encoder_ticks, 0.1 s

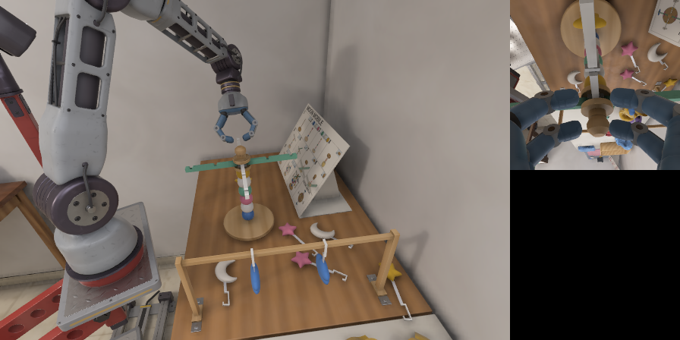R joints -25 21 106 -22 76 58, 713 99 1038, -15 -48 -86, 93 -38 4, 29, tips 19 -22 130, 18 22 130, -18 22 131, -18 -22 130. Torso joints 387. Base. Camera 457 -575 1382, 35 77 -53, 89 -45 -8
1759,2283,3259,1795,2910,2709,29,19,-22,130,18,22,130,-18,22,131,-18,-22,130,387,0,0,2048

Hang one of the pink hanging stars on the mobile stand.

1758,2282,3260,1795,2910,2709,29,19,-22,130,18,23,130,-18,22,130,-18,-22,130,387,-3,-6,2056
